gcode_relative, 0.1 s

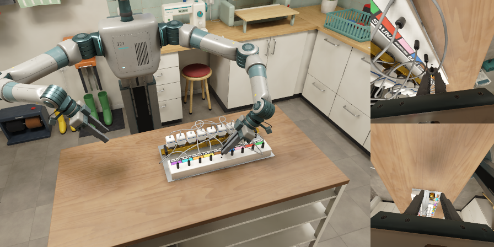R 559 -204 220, 0 51 -86, -100 1 0, 53. L 688 298 95, -11 -57 -81, 96 -26 5, 11. Base. Camera 1502 -71 949, -77 18 -62, 27 96 -5

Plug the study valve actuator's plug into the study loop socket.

T2 G91 G1 X0.0 Y0.0 Z0.0 A0.0 B0.0 C0.0 S0.0
